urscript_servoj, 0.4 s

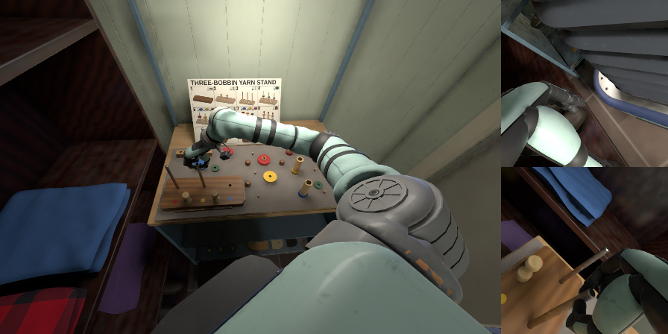R joints 45 49 -40 104 94 -72 10, 479 -126 972, 0 6 -100, 50 86 5, 1, tips 14 28 90, 16 46 92, 6 38 53. L joints -16 15 -32 43 -36 3 38, 39 247 466, -25 13 -96, -85 44 28, 81, tips 13 10 103, 18 -89 104, 3 -90 105. Torso joints 310. Base. Head -36 48. Camera 87 -46 1434, 50 -39 -77, -58 -81 4
servoj([0.7931, 0.8637, -0.6970, 1.8154, 1.6327, -1.2638, 0.1719]) # right
rq_move(251) # right
set_thumb([0.014, 0.028, 0.090]) # right
set_index([0.016, 0.046, 0.092]) # right
set_middle([0.006, 0.038, 0.053]) # right
servoj([-0.2825, 0.2562, -0.5626, 0.7494, -0.6313, 0.0463, 0.6713]) # left
rq_move(0) # left
set_thumb([0.013, 0.010, 0.103]) # left
set_index([0.018, -0.089, 0.104]) # left
set_middle([0.003, -0.090, 0.105]) # left
set_torso([0.310])
set_base([0.000, 0.000, 0.0000])
set_head([-0.6205, 0.8365])

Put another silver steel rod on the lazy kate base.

servoj([0.7885, 0.8620, -0.6978, 1.8116, 1.6291, -1.2590, 0.1660]) # right
rq_move(255) # right
set_thumb([0.016, 0.033, 0.088]) # right
set_index([0.017, 0.040, 0.088]) # right
set_base([0.000, 0.000, 0.0001])
